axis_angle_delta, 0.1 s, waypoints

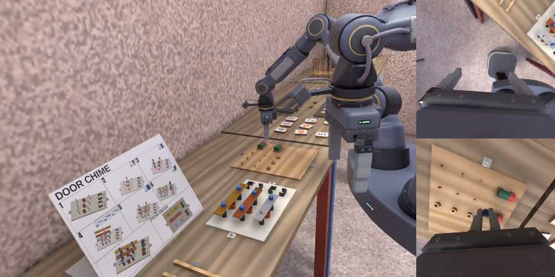R 371 -540 85, 0 0 -100, -8 -100 0, 14. L 349 302 359, 0 0 -100, 0 -100 0, 110. Base. Camera 561 829 651, 5 -92 -38, -100 -1 -9

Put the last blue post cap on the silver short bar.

right position: 2.5 13.9 1.6; rotation: 0.21 0.79 0.58 0.1; gripper: 0.0
left position: 0.1 0.1 0.0; rotation: -0.79 -0.61 -0.02 0.1
base: 0.0 0.0 0.0
